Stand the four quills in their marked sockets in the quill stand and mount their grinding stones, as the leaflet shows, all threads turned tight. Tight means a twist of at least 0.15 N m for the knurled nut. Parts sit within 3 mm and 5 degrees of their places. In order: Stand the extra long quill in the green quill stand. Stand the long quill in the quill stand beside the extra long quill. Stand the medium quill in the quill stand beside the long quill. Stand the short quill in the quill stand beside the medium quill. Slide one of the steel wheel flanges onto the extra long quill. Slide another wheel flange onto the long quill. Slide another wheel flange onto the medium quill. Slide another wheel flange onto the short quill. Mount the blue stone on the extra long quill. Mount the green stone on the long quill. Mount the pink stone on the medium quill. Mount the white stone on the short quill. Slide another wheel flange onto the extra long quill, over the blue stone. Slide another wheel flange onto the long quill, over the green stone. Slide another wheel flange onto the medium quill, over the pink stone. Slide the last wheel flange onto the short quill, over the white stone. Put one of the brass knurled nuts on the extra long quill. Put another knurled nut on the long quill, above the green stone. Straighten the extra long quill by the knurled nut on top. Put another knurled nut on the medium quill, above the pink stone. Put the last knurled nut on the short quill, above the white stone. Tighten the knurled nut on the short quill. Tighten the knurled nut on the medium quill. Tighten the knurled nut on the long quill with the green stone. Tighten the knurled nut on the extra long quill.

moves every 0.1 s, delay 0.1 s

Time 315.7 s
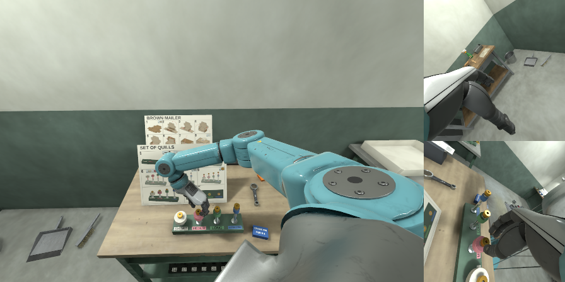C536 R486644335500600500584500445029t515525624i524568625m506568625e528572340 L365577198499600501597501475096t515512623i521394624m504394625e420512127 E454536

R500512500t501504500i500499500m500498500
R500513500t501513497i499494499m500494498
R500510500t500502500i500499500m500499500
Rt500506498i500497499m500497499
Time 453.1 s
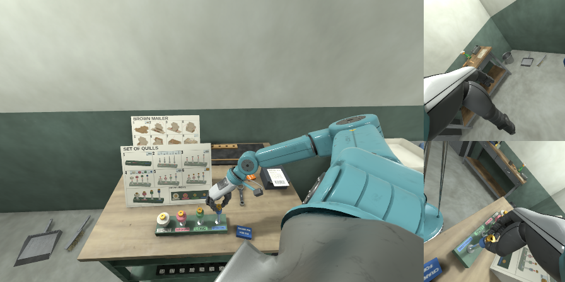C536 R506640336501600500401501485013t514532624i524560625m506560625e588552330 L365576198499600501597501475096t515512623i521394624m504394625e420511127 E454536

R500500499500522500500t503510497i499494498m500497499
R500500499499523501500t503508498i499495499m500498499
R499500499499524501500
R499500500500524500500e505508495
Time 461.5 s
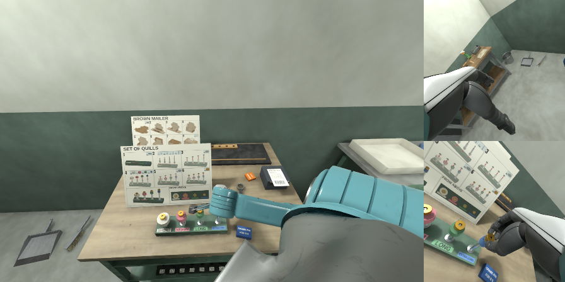C536 R506640335500600500510500600014t515533624i524563625m506561624e576602300 L365577198499600501597501475096t515512623i521394624m504394625e420511127 E454536

R500499500500489500500t500499500i500502500m500502500
R500500500500474500500t500498500i500502500m500503500e528472516
R500500501500458500500
R501500500499449500500t500498500
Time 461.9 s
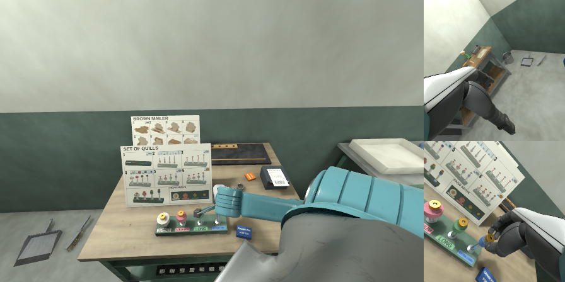C536 R506640336501600500481500598019t515530624i524565625m506564624e587591307 L365577198499600501597501475096t515512623i521394624m504394625e420511127 E454536

R500500500499447501500e529423541
R500500499499447501500
R499500499499447501500t500499500m500501500
R499499500499456501500m501501501
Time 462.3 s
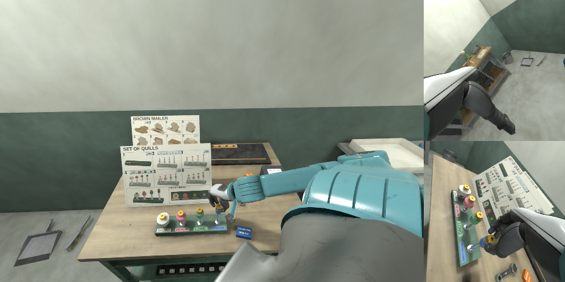C536 R506641335501600500418501557021t515529624i524566625m506564624e593560324 L365576198499600501597501475096t515512623i521394624m504394625e420511127 E454536

R500499501499468501500m501501501
R501499501500475500500t501499501
R501500501500477500500m500501500
R501500501500477500500
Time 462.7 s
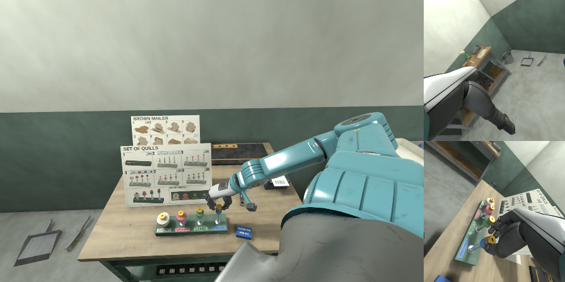C536 R506640335501600500401501514023t515528624i524566625m506566625e590552329 L365576198499600501597501475096t515512623i521394624m504394625e420511127 E454536

R500500501500476500500
R500500500500475500500
R499500499500474501500
R499500499499472500500
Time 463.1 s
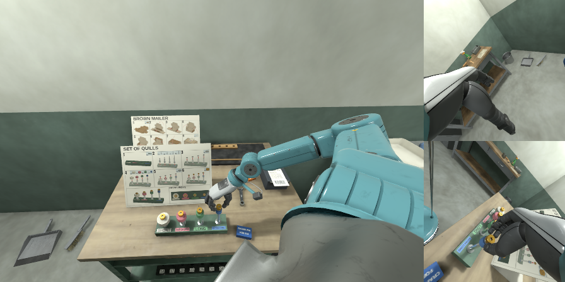C536 R506640336501600500402501479024t515528625i524566625m506566625e588556329 L365576198499600501597501475096t515512623i521394624m504394625e420511127 E454536

R500500500499462500500
R500499500500452500500
R499500500500447500500
R500500500500447500500
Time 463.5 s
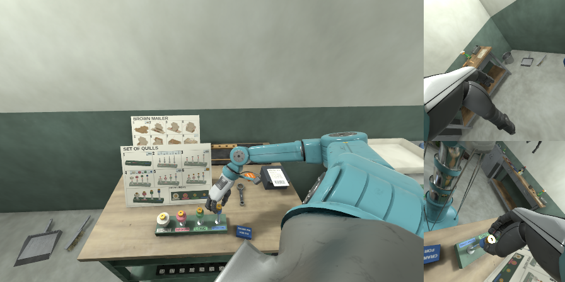C536 R506640335500600500431500427024t515528625i524566625m506566625e580571330 L365576198499600501597501475096t515512623i521394624m504394625e420511127 E454536

R500500500500447500500e459522512
R500501500501447499500
R500501500502446499500
R500500501501451499500
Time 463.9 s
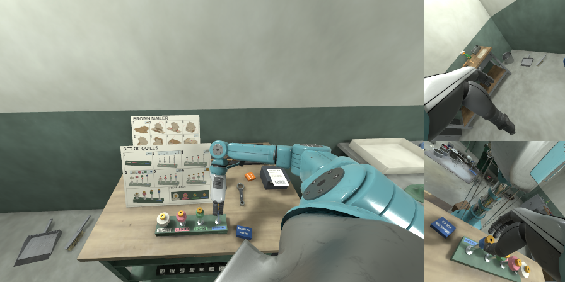C536 R506640335499600499502499400024t515528625i524566625m506566625e563579334 L365576198499600501597501475096t515512623i521394624m504394625e420511127 E454536

R500500501501471499500
R501500501501490499500
R501501500
hold
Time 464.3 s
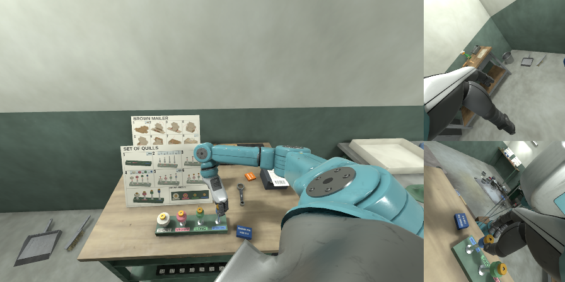C536 R506640335500600499538500407024t515528625i524566625m506566625e558580335 L365576198499600501597501475096t515512623i521394624m504394625e420511127 E454536

Rt500505500i500496500m500497500
Rt500506500i500495500m500495500
R500500500500501500500i500495500m500495500
R501500500500503500500t500505498i499498499m500499499
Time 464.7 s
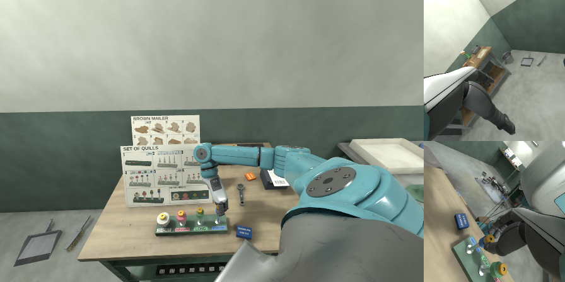C536 R506640335500600500537500407017t515531625i524563626m506563625e558580335 L365576198499600501597501475096t515512623i521394624m504394625e420511127 E454536

R501500500500509500500t501511496i499495498m500498498
R500500500500526500500t501514495i498494498m500496498
R500500500500544500500t502514495i498492497m500495498e530489495
R501500500500553500500t503515495i498490497m500494498
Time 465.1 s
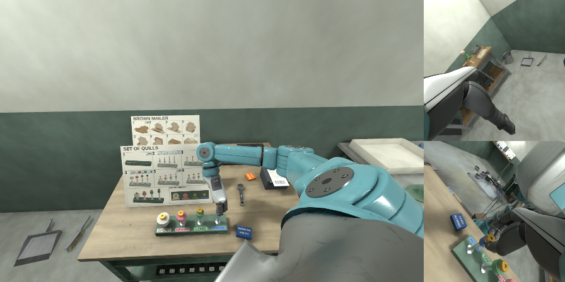C536 R506640335500600500520500402014t514534624i524563625m506562624e561580334 L365576198499600501597501475096t515512623i521394624m504394625e420511127 E454536

R500500500500555500500
R500500500500555500500
R500500500500554501500
R500500501500554501500
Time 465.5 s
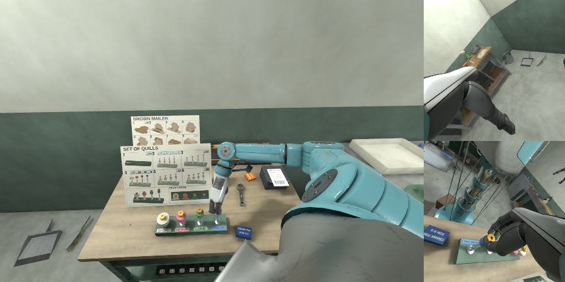C536 R506641335501600500437501423013t514534624i524563625m507561624e582568330 L365577198499600501597501475096t515512623i521394624m504394625e420511127 E454536

R500500501500552500500
R500500500500541500500
R500500499500529501500
R500500499500524501500
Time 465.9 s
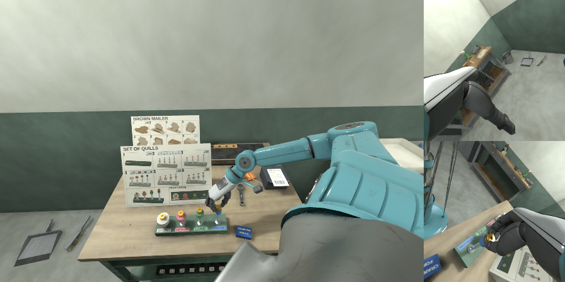C536 R506641336501600500402501478013t514534624i524563625m507561624e588555329 L365577198499600501597501475096t515512623i521394624m504394625e420511127 E454536

R500500499500523501500
R500500498500523500500t504511497i499493498m499497499
R500500499500524500500t504510497
R499500500500525500500e505506495
